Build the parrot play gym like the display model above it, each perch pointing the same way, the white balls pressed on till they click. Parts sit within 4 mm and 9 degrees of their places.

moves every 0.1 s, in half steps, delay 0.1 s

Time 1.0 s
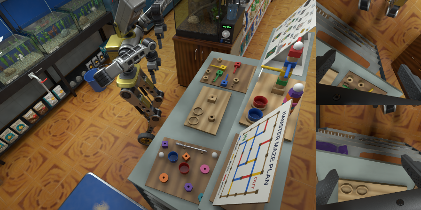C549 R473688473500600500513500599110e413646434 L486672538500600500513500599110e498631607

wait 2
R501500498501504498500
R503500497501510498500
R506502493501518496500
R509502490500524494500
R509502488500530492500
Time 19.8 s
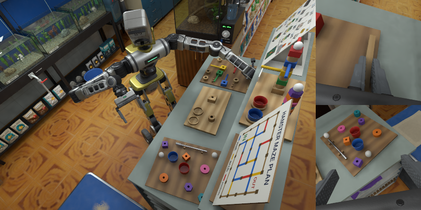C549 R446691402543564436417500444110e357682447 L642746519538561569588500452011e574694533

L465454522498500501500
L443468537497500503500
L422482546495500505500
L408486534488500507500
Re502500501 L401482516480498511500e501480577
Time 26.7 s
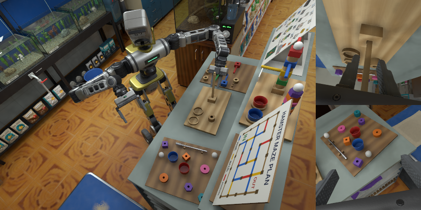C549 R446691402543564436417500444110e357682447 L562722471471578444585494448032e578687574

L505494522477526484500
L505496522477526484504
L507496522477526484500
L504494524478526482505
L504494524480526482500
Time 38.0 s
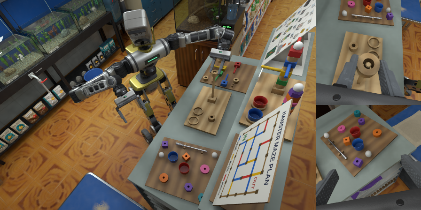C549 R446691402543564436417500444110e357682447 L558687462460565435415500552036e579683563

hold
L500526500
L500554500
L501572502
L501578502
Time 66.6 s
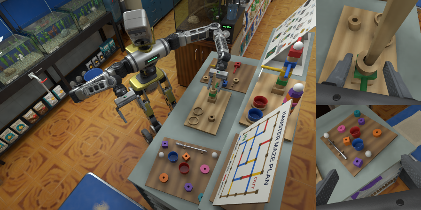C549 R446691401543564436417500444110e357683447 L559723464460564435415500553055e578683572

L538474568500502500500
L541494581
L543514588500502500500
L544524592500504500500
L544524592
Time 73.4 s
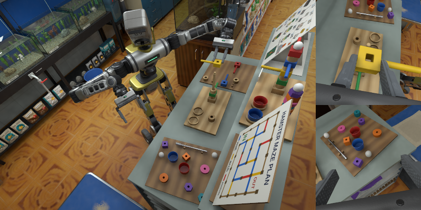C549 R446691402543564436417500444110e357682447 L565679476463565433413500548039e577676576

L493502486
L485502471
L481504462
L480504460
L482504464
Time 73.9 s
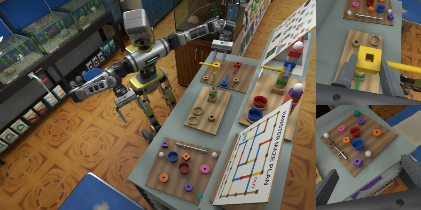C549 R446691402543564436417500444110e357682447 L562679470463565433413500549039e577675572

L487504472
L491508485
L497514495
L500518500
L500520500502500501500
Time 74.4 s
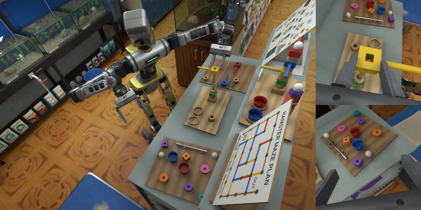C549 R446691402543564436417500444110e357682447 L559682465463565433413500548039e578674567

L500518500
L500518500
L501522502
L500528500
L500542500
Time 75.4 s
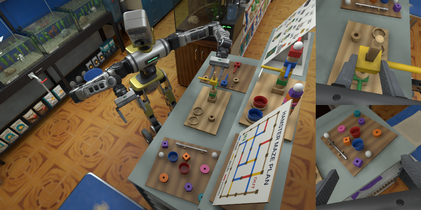C549 R446691402543564436417500444110e357683447 L559704465463565434413499549039e578680572

L499560502
L500546500
L500524500
L500508500
hold
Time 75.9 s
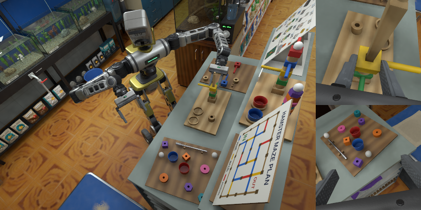C549 R446691402543564436417500444110e357683447 L559716465463565434413500549039e578684573

hold
L500502500500500500517
hold
hold
hold
L506490508
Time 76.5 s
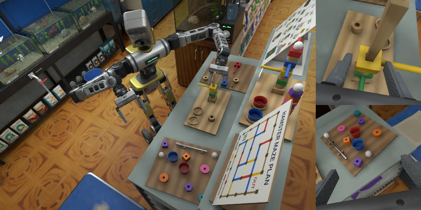C549 R446691402543564436417500444110e357683447 L559716465463565434413500549056e578684573

L514476524
L527468540500498500500
L536472551
L549492556500496500500
L563520560500492500500
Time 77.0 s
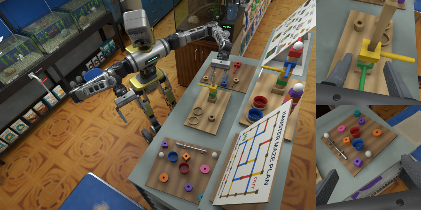C549 R446691402543564436417500444110e357683447 L564711472464565433412500548056e576684580

L571540560500490500500
L573546560500490500500
L573546560500490500500
L573548560500490500500
L573546560500490500500
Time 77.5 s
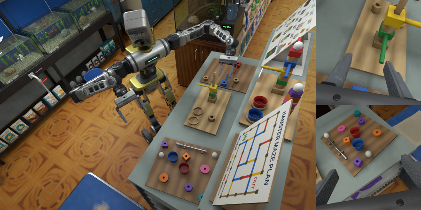C549 R446691402543564436417500444110e357683447 L583720489469565430408500540056e571686593

L574546558500490500500
L572546558500490500500
L572546558500490500500
L561538551500492500500
L546530539501494498500
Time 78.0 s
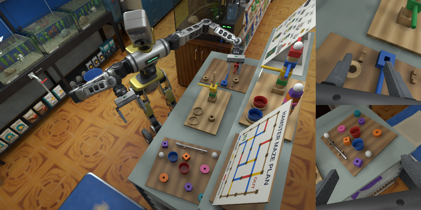C549 R446691402543564436417500444110e357683447 L602732505476564427405500532056e568687598

L527518522501496498500
L512506509
L502502501
hold
hold
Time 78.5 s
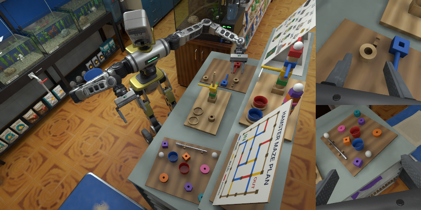C549 R446691402543564436417500444110e357683447 L609736511478564427404500529056e568687598

hold
L497510487
L492522475
L490530466
L491530465
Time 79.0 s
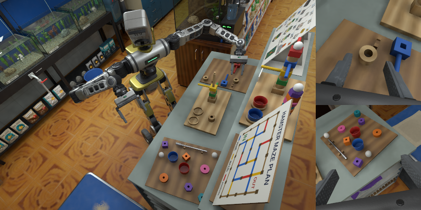C549 R446691402543564436417500444110e357683447 L608739508478564427404500529056e569687596

L492528469
L494522476
L495510486
hold
L500500500
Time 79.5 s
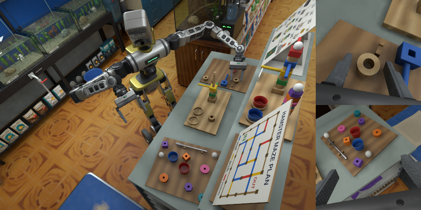C549 R446691402543564436417500444110e357683447 L606745501478564427404500529056e572689592

L502500501499500502460
L500500500499500502460
L500500500500500500460
hold
hold
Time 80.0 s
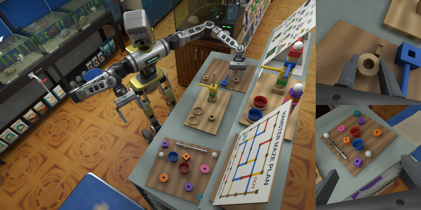C549 R446691402543564436417500444110e357683447 L606745501478564427404500529034e572689592

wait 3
L498478499
L495454497
L483436485500502500500
L470428474500506500500
L460424465500508500500
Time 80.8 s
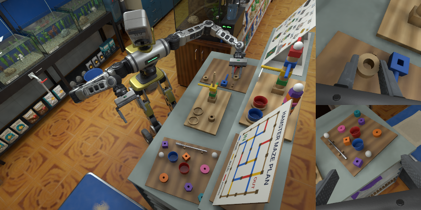C549 R446691402543564436417500444110e357683447 L604735499477564427404500530034e571688593

L453424459500510500500
L451424456500510500500
L451422456500510500500
L451422458499510502500
L451424458499510502500
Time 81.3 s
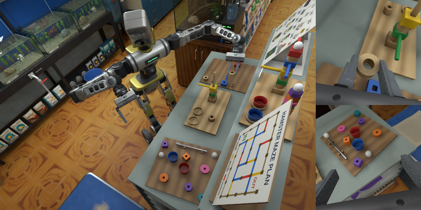C549 R446691402543564436417500444110e357683447 L591714487471564429407500538034e572686590

L451424456498510499500
L449424456498510499500
L451424458500510500500e512474454
L451424458500510500500e514474448
L453424459500510500500e512476445
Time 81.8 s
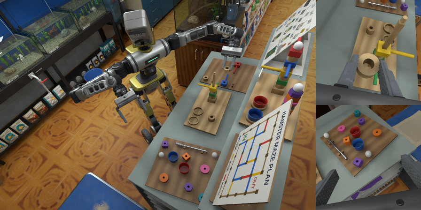C549 R446691402543564436417500444110e357683447 L578693476465564432411500546034e576682579

L455432459500510500500e508472446
L465446468
L476462479500504500500
L490480491
L497494497498502501500
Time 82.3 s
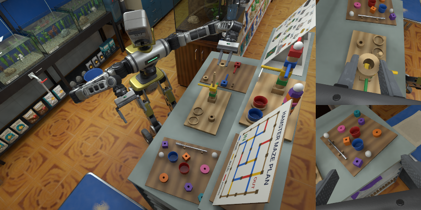C549 R446691402543564436417500444110e357683447 L569679468460565435415500552034e578676567

hold
L500500500500500500500
hold
hold
L487502493
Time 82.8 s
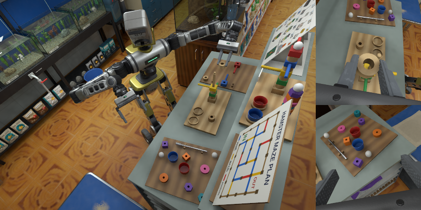C549 R446691402543564436417500444110e357683447 L569678468460564434415500552034e578676567

L472504487
L461506482
L459506481
L465506485
L472506489
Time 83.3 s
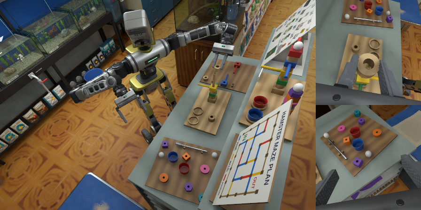C549 R446691402543564436417500444110e357683447 L561680464460564435415500552034e578676565

L485510494
L497516497
L502518499
L500520500
L500520500
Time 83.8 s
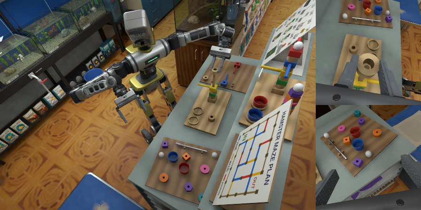C549 R446691402543564436417500444110e357683447 L558683462460564434415500552034e578676564

L500520500
L502522501
L502530501
L500546500
L500564500
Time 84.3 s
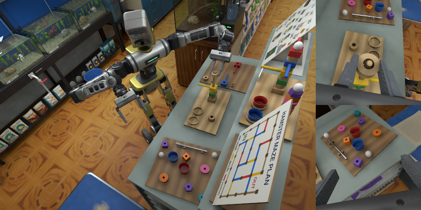C549 R446691402543564436417500444110e357683447 L558690462460564434415500552034e579679566

L502574501
L502574501
L500564500e499512512
L500548500
L500524500
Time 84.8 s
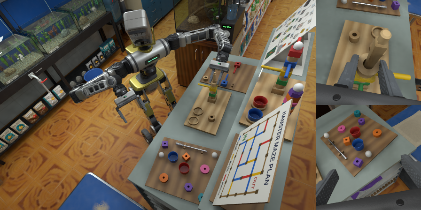C549 R446691402543564436417500444110e357683447 L558708462460564434415500552034e579684569

hold
hold
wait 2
L498502499502500501520
hold
hold
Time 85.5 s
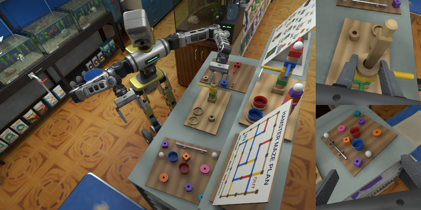C549 R446691402543564436417500444110e357683447 L558710462460564435415500552052e578685570

hold
L501496502
L509484515
L519472530501500498500
L530472545503500497500
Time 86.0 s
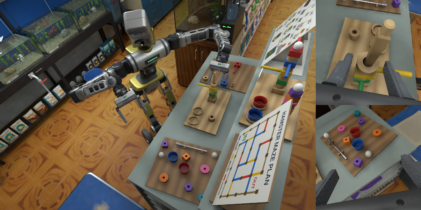C549 R446691401543564436417500444110e357683447 L559708464460564435415500552054e578684571

L535482555507500496500
L543512559517498490500
L546544560526498486500
L548560560531496483500
L548562560531496483500
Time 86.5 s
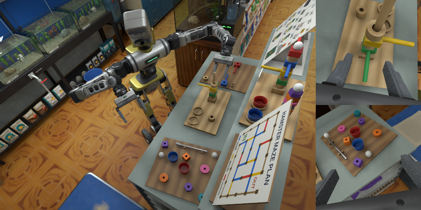C549 R446691402543564436417500444110e357683447 L570711479467576445414499551054e576684579

L548560560529496483500
L548560560529496483500
L546560560532496481500
L545556559529496483500
L535544548524498488500
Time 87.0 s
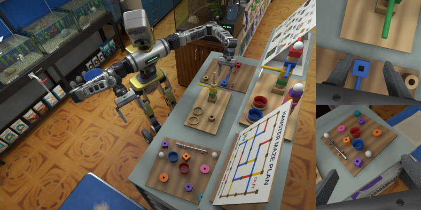C549 R446691402543564436417500444110e357683447 L583727496482593468412500547054e575685583

L526530534517498490500
L514516516
hold
hold
hold
L497516495
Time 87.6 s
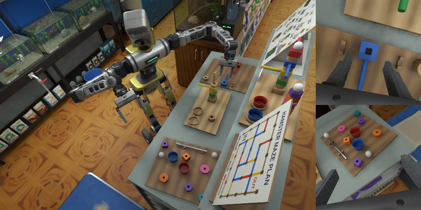C549 R446691402543564436417500444110e357683447 L587733502488597477411500546054e575686584

L494532490
L495544488
L495546488
L494542490
L494532490
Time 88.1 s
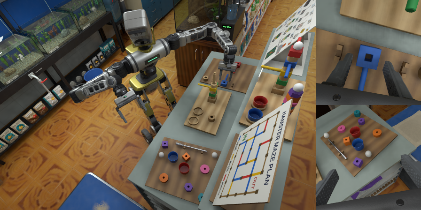C549 R446691402543564436417500444110e357683447 L586741500488597477411500546054e575687582

L497518495
hold
L500500500500502500500
L500500500500502500460
L500500500500500500460
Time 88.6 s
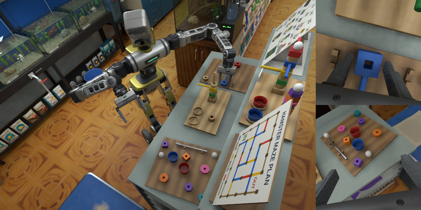C549 R446691402543564436417500444110e357683447 L585746499488597477412500547054e576688581

L500500500500500500460
L500500500500500500490
L500500500500500500490
L500500500500500500490
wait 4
Re500502500 L501474498500498500500e500488500
L499450496500492500500
L494442490501480498500
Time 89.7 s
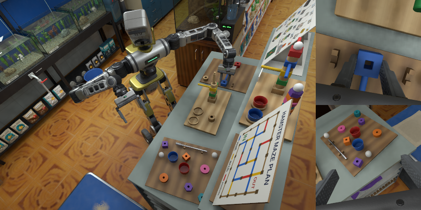C549 R446691402543564436417500444110e357683447 L586744498488597477412500547039e576687581

L491448487500470500500
L490454483500466500500
L490460481500464500500
L489464480500464500500
L490464483500462500500
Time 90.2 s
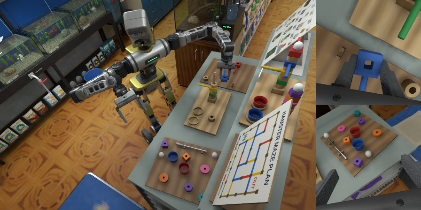C549 R446691402543564436417500444110e357683447 L583730495495597475402500522039e576684580

L490464483500462500500
L490464483500464500500
L490464483500464500500
L490466483500464500500
L490464483500462500500
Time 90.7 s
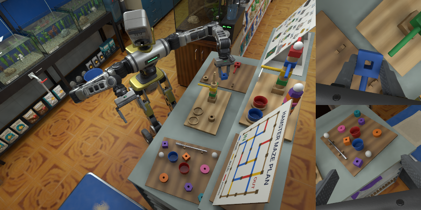C549 R446691402543564436417500444110e357683447 L581721490504597474401500487039e577682575

L490464483500462500500e503478474
L489464485500464500500
L489464485500464500500
L489464485500464500500
L492464483500462500500
